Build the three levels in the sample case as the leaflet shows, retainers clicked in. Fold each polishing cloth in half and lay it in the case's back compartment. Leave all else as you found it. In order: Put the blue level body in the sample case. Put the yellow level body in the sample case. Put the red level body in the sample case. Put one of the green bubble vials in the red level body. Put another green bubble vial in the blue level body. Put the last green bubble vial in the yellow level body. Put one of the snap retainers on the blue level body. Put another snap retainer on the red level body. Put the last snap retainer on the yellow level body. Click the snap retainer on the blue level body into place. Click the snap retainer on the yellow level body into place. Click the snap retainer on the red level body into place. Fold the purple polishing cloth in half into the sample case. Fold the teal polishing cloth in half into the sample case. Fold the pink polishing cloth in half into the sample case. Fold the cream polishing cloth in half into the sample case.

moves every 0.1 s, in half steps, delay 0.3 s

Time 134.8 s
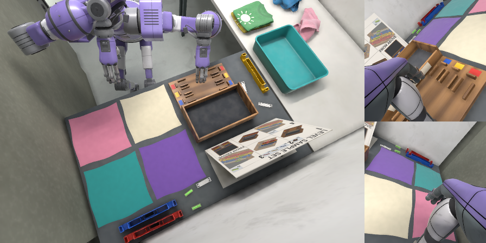C572 R440676365500600500504500400096t515488623i521606624m504606625r487607622e367648376 L527709386500600500496500600096t515512623i521394624m504394625r487393622e546712460

hold
B501500503
B502498510
B505496521
B507494533
B510493544
B512492553
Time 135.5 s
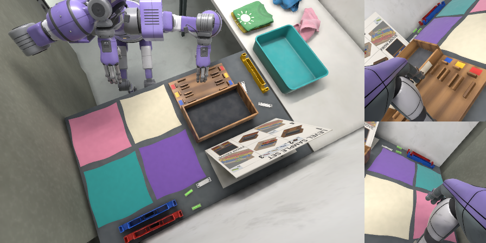C572 R442676365500600500506500400096t515488623i521606624m504606625r487607622e369648373 L529709388500600500493500600096t515512623i521394624m504394625r487393622e546712462

B514491561
B515489568
B517488574
B518488579
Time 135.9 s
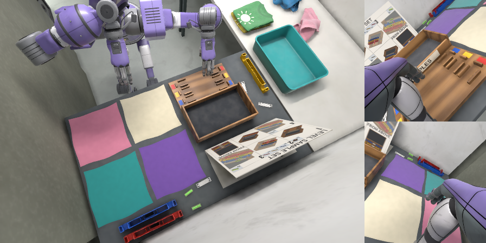C572 R452676364500600500519500402096t515488623i521606624m504606625r487607622e377648365 L536709398500600500481500598096t515512623i521394624m504394625r487393622e544712471

B519488582
B519487584
B519487585
B518488581
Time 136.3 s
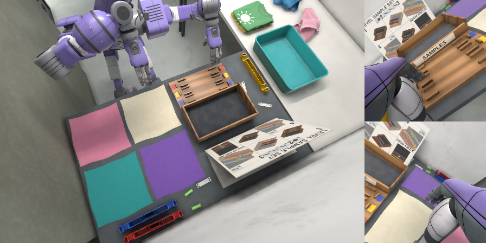C572 R472676365500600500542500409096t515488623i521606624m504606625r487607622e401648347 L545709418500600500458500591096t515512623i521394624m504394625r487393622e534712494

B518488580
B517488575
B516489569
B514491560
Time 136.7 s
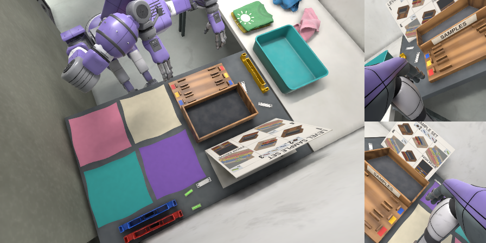C572 R490676372500600500562500421096t515488623i521606624m504606625r487607622e426648337 L549709440500600500438500578096t515512623i521394624m504394625r487393622e520712511

B512492552
B509493542
B507495532
B504497521
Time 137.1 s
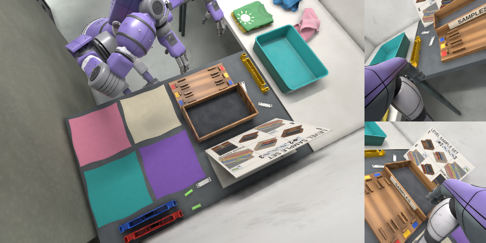C572 R503676379500600500575500434096t515488623i521606624m504606625r487607622e446648334 L548709457500600500425500566096t515512623i521394624m504394625r487393622e507712521

B502498510
hold
hold
hold
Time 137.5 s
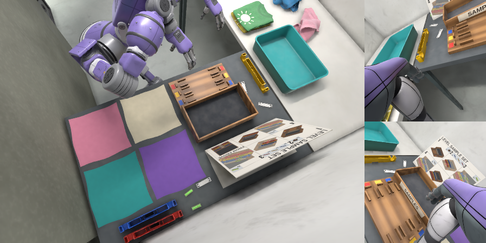C572 R508676383500600500579500439096t515488623i521606624m504606625r487607622e453648334 L547709464500600500421500561096t515512623i521394624m504394625r487393622e502712525

hold
R499502482500502500500t500504501i500496501m500496500r500496500
R499506462498504499500t500510501i500490501m500490500r500490500
R496510437499508497500t500511501i500488501m500488500r500488500
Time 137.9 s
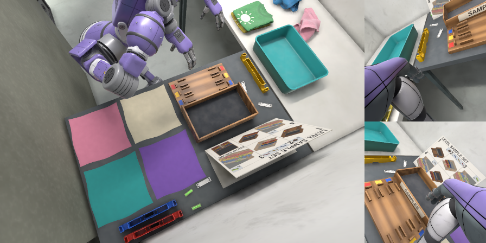C572 R507676383500600500579500439096t515488623i521606624m504606625r487607622e453648333 L547709464500600500421500561096t515512623i521394624m504394625r487393622e502712525

R496514422497510497500t500512500i500488500m500488500r500488500
R495516404497512497500t500512500i500489500m500488500r500488500
R497516396496514498500t500512500i500489500m500488500r500488500
R495518389497514497500t500513500i500488500m500488500r500488500
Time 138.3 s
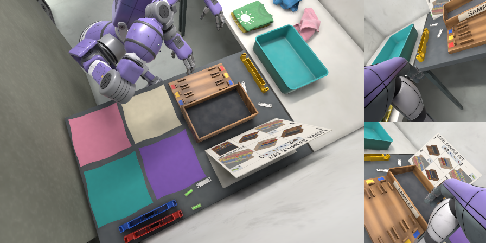C572 R507678371501600499576498435079t515500624i521593626m504594625r488594622e448651326 L547709464500600500421500561096t515512623i521394624m504394625r487393622e502712525

R495518389495514496500t500506500i500494500r500493500
R496516394495514496500t501515498i500493499m500496499r500495500
R494518393494514498500t500499500i500498500m500498500r500498500
R487522392497512497500t500503500i500497500m500496500r500496500
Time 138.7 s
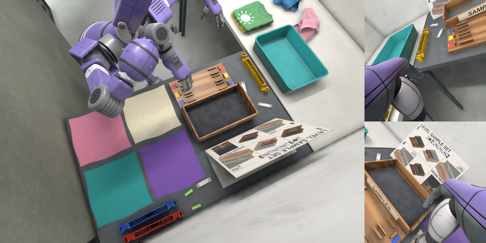C572 R506682349504600497570495429051t515514624i521579626m504580625r488580622e438659316 L547709463500600500421500561096t515512623i521394624m504394625r487393622e502712525

R482524394497510497500t501517497i500488498m500493499
R474524398496510498500t500501500i500498500m500499500r500498500e433530473
R470528398496508498500t501513498i500493499m500496499e429528478
R468528401497508497500t499491502i500506501m500501501
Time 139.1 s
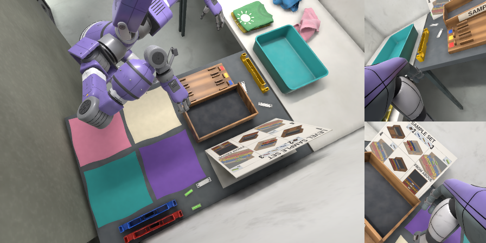C572 R504686327505600494563492423040t515520624i521574625m504576625r488577622e426666309 L547709464500600500421500561096t515512623i521394624m504394625r487393622e502712525

R467530399496508498500
R467528399496508498500t499491501m500502501
R467528399496506498500
R467530399496506498500
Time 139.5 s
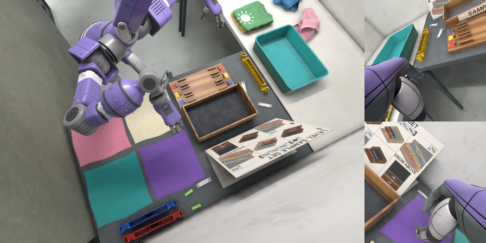C572 R497692306506599492558490419037t515522624i521574625m504574625r488576622e413672305 L547709464500600500420500561096t515512623i521394624m504394625r487393622e502712525

R466530401496508498500
R467530399497508497500
R467528399497508497500
R465530398496508498500
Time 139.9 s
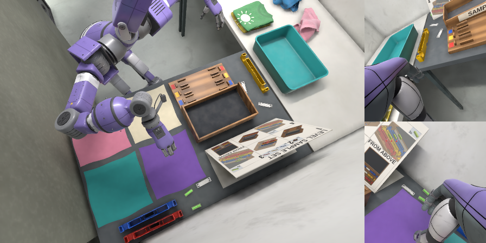C572 R490698285506599489554488417042t515518624i521575625m504575625r488576622e403679304 L547709464500600500421500561096t515512623i521394624m504394625r487393622e502712525

R466530401496508498500e478512501
R467530399494506498500e480508502
R467528399494506498500
R467530399496508498500
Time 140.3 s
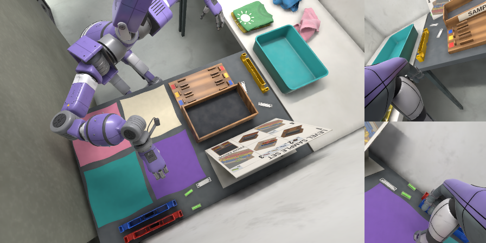C572 R483704264507599487550486414042t515518624i521575625m504575625r488576622e397683304 L547709464500600500420500561096t515512623i521394624m504394625r487393622e502712525

R468530397497508497500
R468528401496508498500
R470526407496506498500
R477522423496506498500
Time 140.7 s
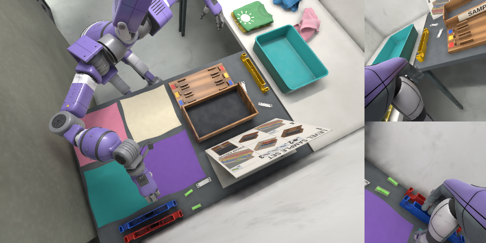C572 R477710243507599485545483412042t515518624i521575625m504575625r488576622e396685304 L547709464500600500420500561096t515512623i521394624m504394625r487393622e502712525

R481518437
R488512458496504498500
R493508475
R497504488
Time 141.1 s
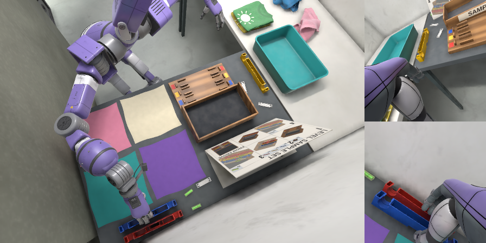C572 R471715228508598483542481411042t515518624i521575625m504575625r488576622e399686304 L547709464500600500420500561096t515512623i521394624m504394625r487393622e502712525

hold
hold
hold
hold
